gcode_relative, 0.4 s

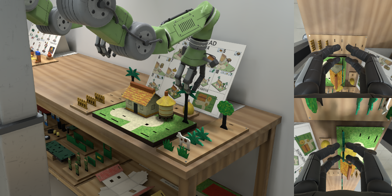R 475 -142 143, -3 20 -98, -100 -5 2, 14, tips 18 -15 146, 18 15 147, -18 15 146, -18 -15 146. L 472 301 186, 0 0 -100, 100 1 0, 12, tips 18 14 147, 18 -14 147, -18 -14 147, -18 14 147. Base. Camera -409 -874 535, 64 68 -35, 73 -69 0

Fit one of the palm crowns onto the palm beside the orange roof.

T1 G91 G1 X-0.2 Y-33.6 Z21.5 A-1.4 B0.5 C-0.1 S14.1
T2 G91 G1 X0.0 Y0.0 Z0.0 A0.0 B0.0 C0.0 S12.1
